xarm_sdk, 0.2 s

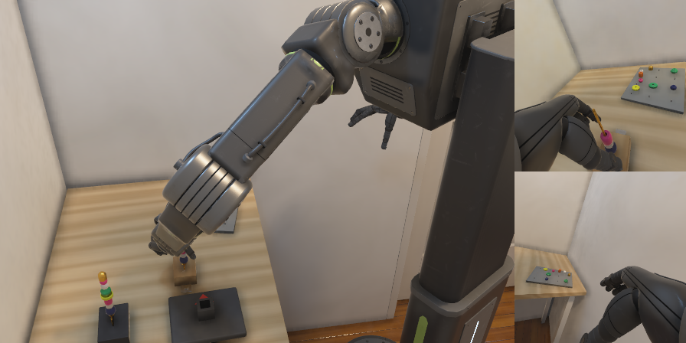R 279 -142 206, 19 47 -86, 91 25 34, 81, tips 13 -10 103, 18 89 104, 3 90 105, -11 90 102, -24 88 86. L 338 383 83, 8 -40 -91, -98 -19 0, 38, tips 13 -6 106, 12 -76 107, 5 -37 57, -8 -35 51, -18 -34 45. Base. Camera -451 785 882, 65 -51 -57, -62 -78 -1
right.set_servo_cartesian([279.3, -141.8, 206.1, 158.3, -22.4, 114.1])
right.set_gripper_position(850)
right.move_thumb(12.6, -10.4, 103.3)
right.move_index(17.7, 89.0, 104.3)
right.move_middle(3.3, 89.6, 105.3)
right.move_ring(-10.5, 89.9, 102.2)
right.move_little(-23.6, 87.9, 85.7)
left.set_servo_cartesian([337.6, 383.2, 83.1, 179.8, -24.0, -78.9])
left.set_gripper_position(397)
left.move_thumb(13.1, -6.2, 106.2)
left.move_index(12.0, -76.1, 107.0)
left.move_middle(5.5, -36.7, 57.3)
left.move_ring(-8.0, -34.8, 50.9)
left.move_little(-18.2, -34.2, 45.1)
base.move(0.0, 0.0, 0.0)

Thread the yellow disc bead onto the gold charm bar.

right.set_servo_cartesian([279.4, -141.7, 206.0, 158.4, -22.5, 114.1])
right.move_thumb(12.5, -10.3, 103.3)
left.set_servo_cartesian([337.7, 383.2, 83.1, 179.8, -24.0, -78.9])
left.set_gripper_position(616)
left.move_thumb(13.1, 8.8, 104.2)
left.move_index(12.4, -89.1, 103.9)
left.move_middle(5.5, -36.7, 62.2)
left.move_ring(-8.0, -34.2, 54.4)
left.move_little(-18.2, -33.2, 49.0)
base.move(-0.2, 0.0, 0.0)
